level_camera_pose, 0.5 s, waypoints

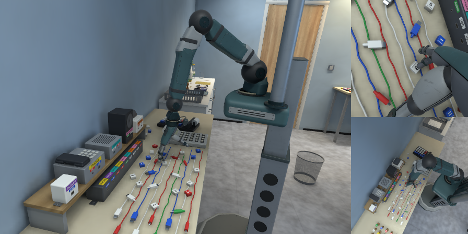R 28 501 956, 52 84 16, -80 54 -24, 96, tips 20 -13 123, 26 139 102, 6 120 121. Base. Camera 1373, 2 32 95, 100 -5 0
R507625489552584516420554476096t500500500i500500500m500500500 B500500500

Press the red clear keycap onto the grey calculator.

R504624500538580545447560440096m499494503
